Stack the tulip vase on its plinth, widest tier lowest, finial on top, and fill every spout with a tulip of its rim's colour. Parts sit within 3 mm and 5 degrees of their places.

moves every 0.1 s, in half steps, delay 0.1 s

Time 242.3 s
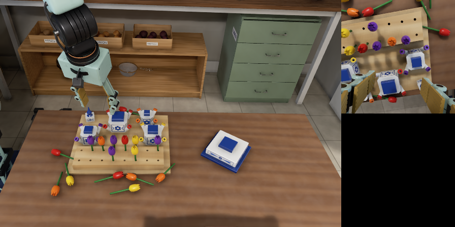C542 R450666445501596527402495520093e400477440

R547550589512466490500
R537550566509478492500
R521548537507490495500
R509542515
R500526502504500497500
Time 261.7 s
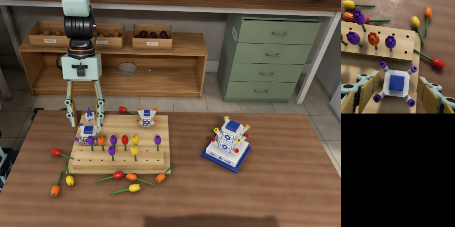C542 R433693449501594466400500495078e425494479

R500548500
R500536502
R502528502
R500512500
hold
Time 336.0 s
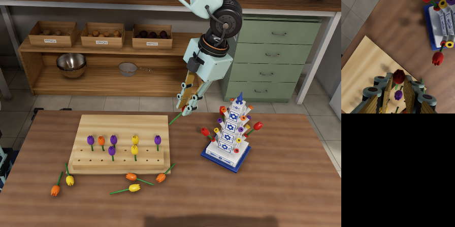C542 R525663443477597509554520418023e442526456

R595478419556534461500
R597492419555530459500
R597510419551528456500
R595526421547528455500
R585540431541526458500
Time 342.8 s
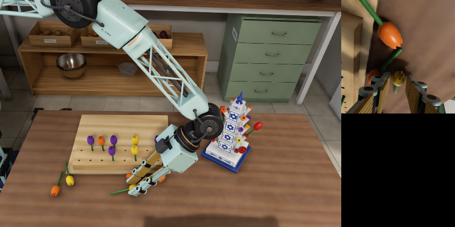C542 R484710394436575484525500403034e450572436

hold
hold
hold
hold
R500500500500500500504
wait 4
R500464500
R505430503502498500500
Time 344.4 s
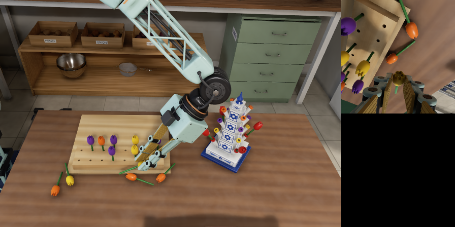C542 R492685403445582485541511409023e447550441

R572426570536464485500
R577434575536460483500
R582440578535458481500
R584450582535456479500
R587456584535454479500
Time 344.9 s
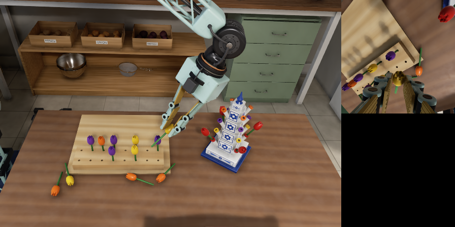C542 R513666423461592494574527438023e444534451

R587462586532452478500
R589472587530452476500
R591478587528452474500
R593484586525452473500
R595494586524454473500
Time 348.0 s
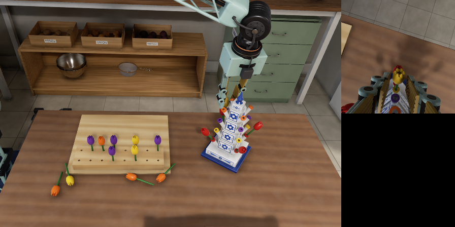C542 R563670461497599515598500522034e453556464

hold
R497478505500498500500
R491456506500494500500
R469448496498482502500
R444462482498468509500
R418478466497452515500
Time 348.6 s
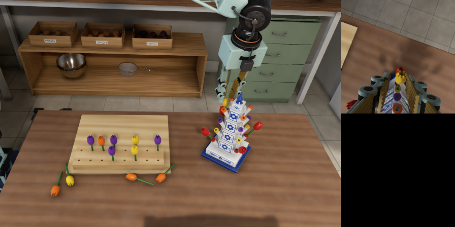C542 R560663461495599514596500528034e451548464

R400488454497440519500
R390500447500434522500
R390508447503432526500
R391518449508432531500
R393524449510432533500
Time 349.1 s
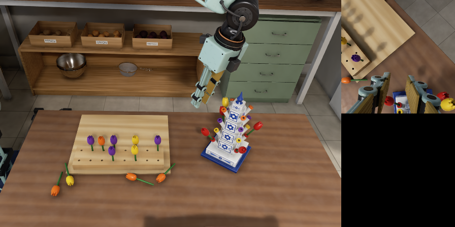C542 R534661449476597506566511575034e446534461

R395534448512436534500
R397540452515440536500
R400550455517446536500
R407556460516456534500
R425556469511472528500
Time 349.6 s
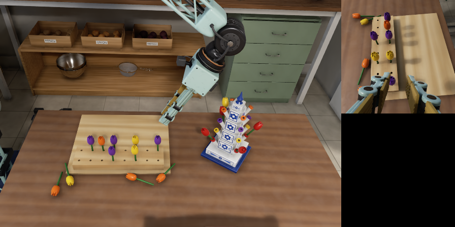C542 R505670436450587498510508599034e447538457

R441552480508484521500
R457542490503492514500
R473532495
R486518501
R494506501500500502500
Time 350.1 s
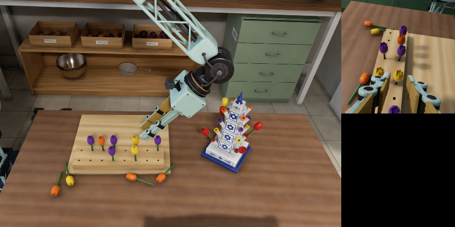C542 R491683431438578496494501600034e449547454

R500500500
hold
R498502500
R488514500497500494500
R476526500496500491500
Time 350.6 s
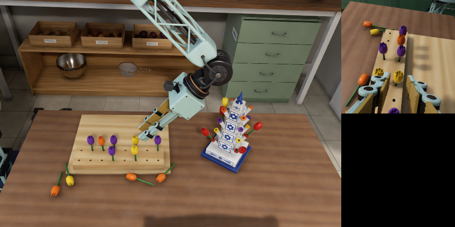C542 R490683431437578496494500600034e449548454

R472528501
R479526498499500496500
R485522497
R487516498
R494510501
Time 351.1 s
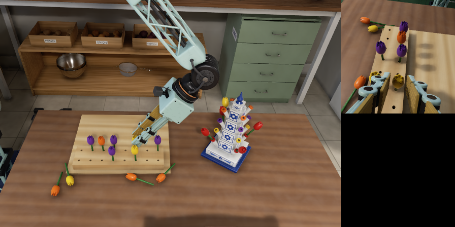C542 R483691431441580495495503600034e448544453

hold
hold
hold
R500500500500500500483
hold
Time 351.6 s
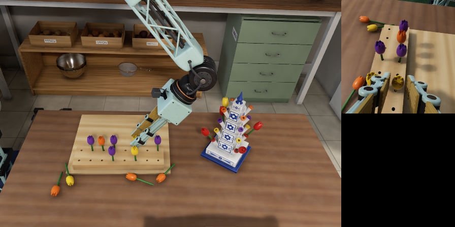C542 R483692431441581495495503600034e448543453

hold
hold
hold
hold
R500472500500500500504
R500440502
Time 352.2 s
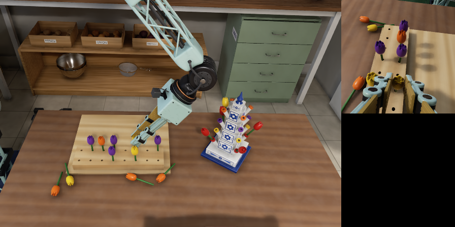C542 R483692431441581495495503600023e448543453

R505410503501500494500
R517398503502502489500
R543398502505504483500
R571412501510504476500
R592430501513504473500
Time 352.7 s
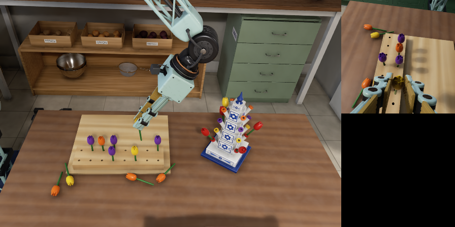C542 R487669431449586496495502600023e440523454

R604444501513506469500
R614458501512504467500
R616468503510502466500
R618486502510502468500
R615504505509500470500
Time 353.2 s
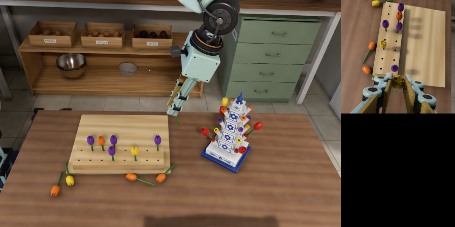C542 R516653432473596506498493600023e437518452

R594528505506500477500
R571540507503500481500
R550542507
R529536505501500492500
R514522501
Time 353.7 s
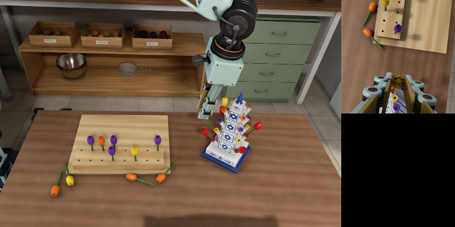C542 R539659434488599511496489599023e443531450

hold
hold
hold
R502506502
R505510505
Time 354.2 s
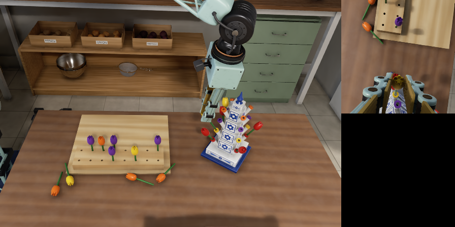C542 R540662434490599511496489599023e443532450

R509518504
R513522504
R517526503
R517526503
R513522502
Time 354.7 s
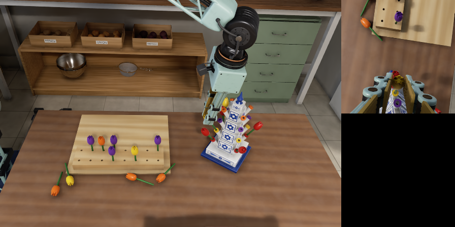C542 R543666435490599511496489599023e446538451

R506512501
hold
hold
hold
R500500500500500500510
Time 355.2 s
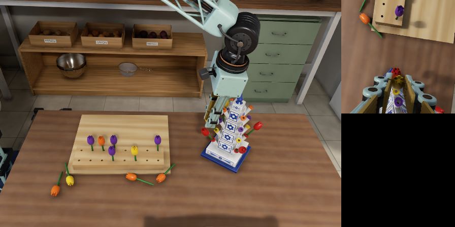C542 R545670436490599511496489599023e447542451

hold
hold
hold
hold
hold
R493478497
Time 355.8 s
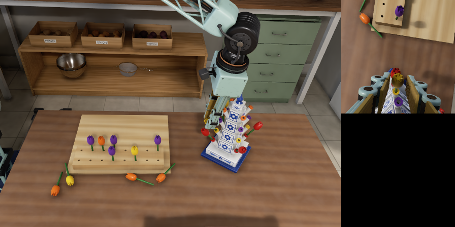C542 R545670436490599511496489599034e447541451

R482456493498498502500
R459458487496494509500
R438482483491490518500
R415510479487486529500
R396524477483482538500
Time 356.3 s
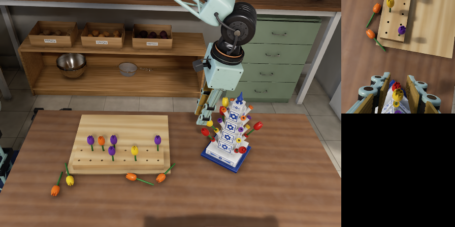C542 R534663432482598506491493599034e444533451

R390540476479480542500
R388546476478478547500
R390548478481478548500
R398552478482482546500
R415550479485488539500
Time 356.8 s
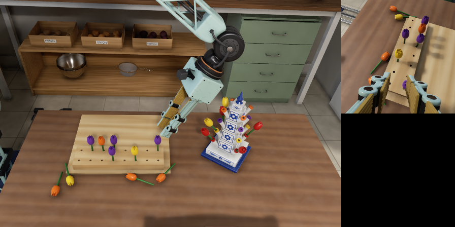C542 R504674426449585485473501596034e447540457

R436544483491494528500
R455538488495496517500
R468530492
R485516497499500504500
hold
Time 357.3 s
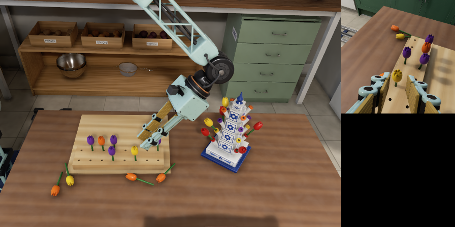C542 R490684422437574478469502595034e451551458

hold
hold
R486514492501500496500
R473526487505500493500
R471528485505500495500
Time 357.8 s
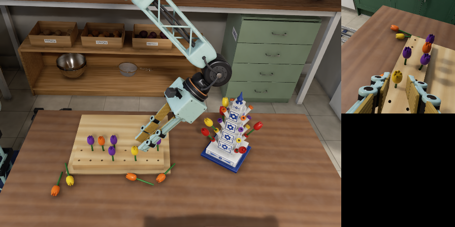C542 R488687421437575478469501595034e451551457

R480526490
R484522493502500498500
R485516495
hold
hold
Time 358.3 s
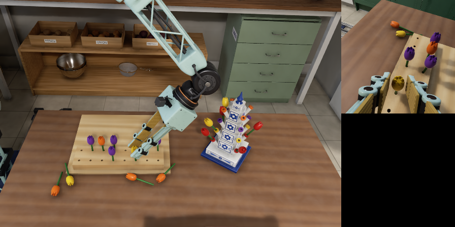C542 R483693419439576480469500595034e449548453

hold
hold
R500502500500500500483
hold
hold
hold
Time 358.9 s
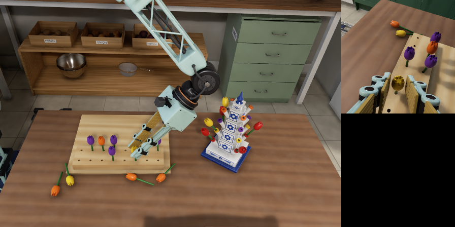C542 R483693419439577480469500595026e449548453

hold
hold
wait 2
R498470500
R500440500
R508428499504496497500
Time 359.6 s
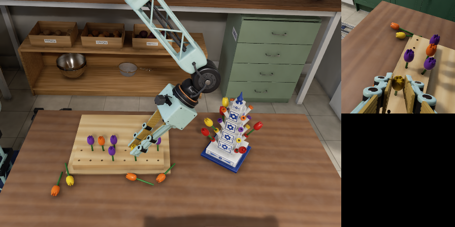C542 R483689419439576480469500595023e449546454

R522436496509490494500
R554446494519478490500
R586452490528464485500
R610460488533452480500
R616466487534446475500
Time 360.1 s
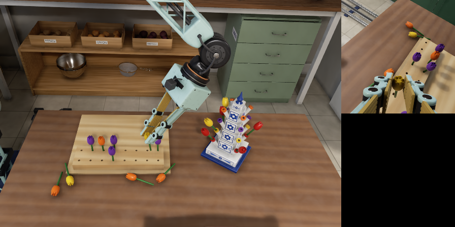C542 R497672417451585482448488585023e444533453

R620470488532440474500
R622474488527434473500
R622476488523432471500
R621478486519432472500
R624480487515430471500
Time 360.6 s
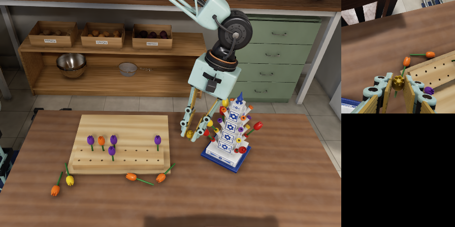C542 R530664414479597486408485535023e443533451

R624482489511432470500
R624482491505436471500
R623486491500440469500
R608498498497450474500
R586504504496462476500
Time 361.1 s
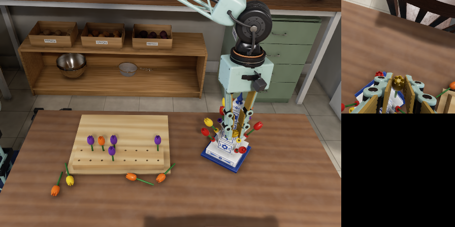C542 R563659411506599489403503475023e446542448

R557518512497478482500
R527524515
R510520510
hold
hold
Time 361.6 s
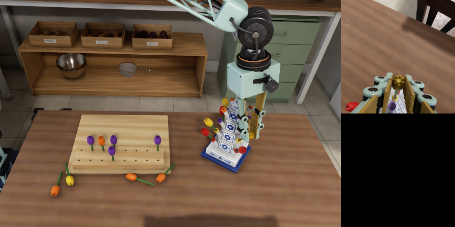C542 R573663414517598489408511462023e449548450

hold
hold
hold
R498504502
R497510505
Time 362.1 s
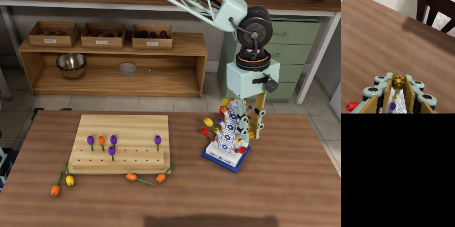C542 R573663414517598489408512462023e448548449

R498516509
R496520513
R497526515
R497526517
R498520513
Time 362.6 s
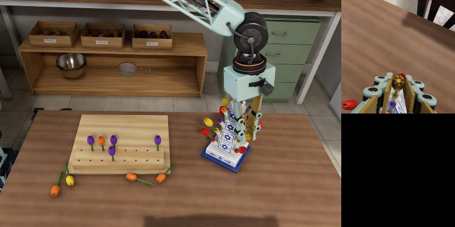C542 R572668417517598489408511462023e449548451

R499512506
hold
hold
hold
R500500500500498500511
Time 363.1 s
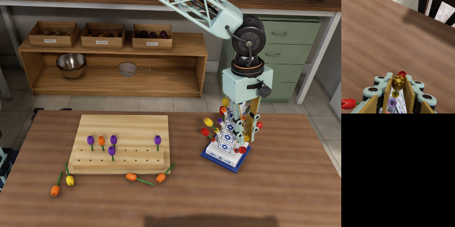C542 R572671418517598489408512462023e449548452

hold
R500500500500500500500
hold
hold
hold
R497474494
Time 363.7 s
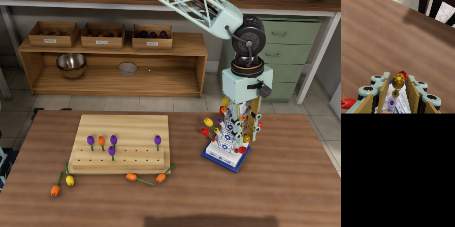C542 R572671418517598489408512462034e449548452

R489448486
R466440480502500502500
R441454476503498504500
R410472474505496507500
R390484476508494509500
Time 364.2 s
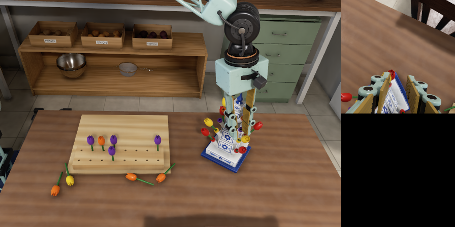C542 R562660414517598490409511460034e444534449

R382500477508494511500
R378508478506494513500
R378512478508494513500
R378516478508494513500
R380520480508494513500
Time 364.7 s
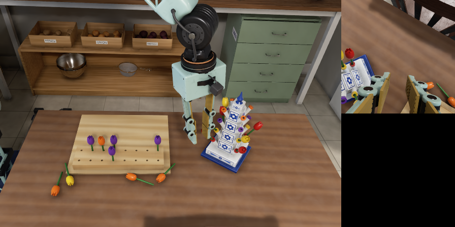C542 R529660407512599496411509456034e429510442

R381522482508496513500
R381524482508496511500
R381526481508496509500
R381526482508498509500
R381526482508498509500
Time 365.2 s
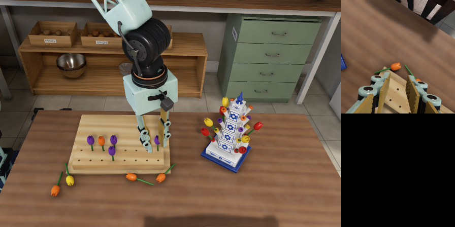C542 R496667402507600503412507452034e417498434

R383530481506498509500
R383530483506500509500
R383534483506500511500
R383536483506500509500
R385540485506502509500
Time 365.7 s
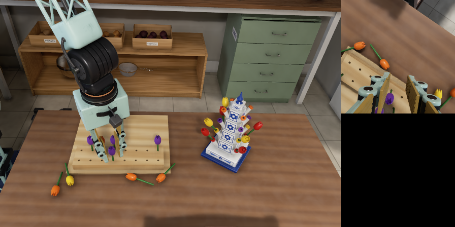C542 R463675397503600508412506452034e407492424

R386542487506502509500
R392550488506504511500
R400558490506504513500
R424564496506504513500
R450564503506502511500
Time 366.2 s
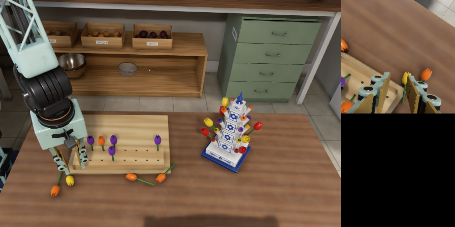C542 R434689394497599514411503455034e401494410

R474554505503500507500
R491542506501500506500
R499522504
R500508502
hold
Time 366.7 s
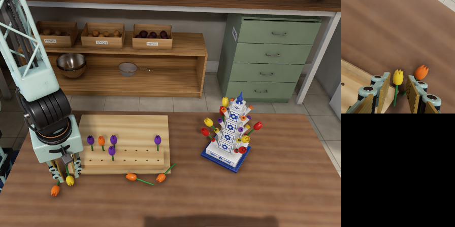C542 R429700395492598517410500456034e405505404

R500500500
R500502500
R497516505491500496500
R496534511484498493500
R494538511489498494500
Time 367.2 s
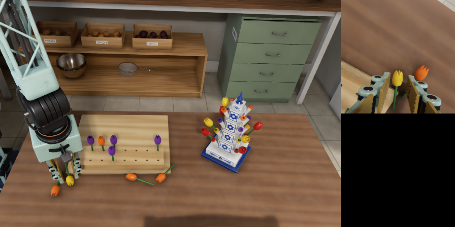C542 R428702396494599513410500456034e406505405

R497536505
R498528502498500498500
R500520502
R498510502
R500504500
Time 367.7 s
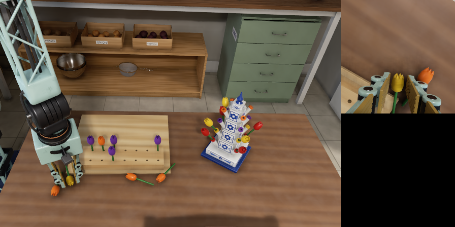C542 R427710397496600509411500455034e410510405

hold
R500500500
R500500500500500500483
R500500500
hold
hold
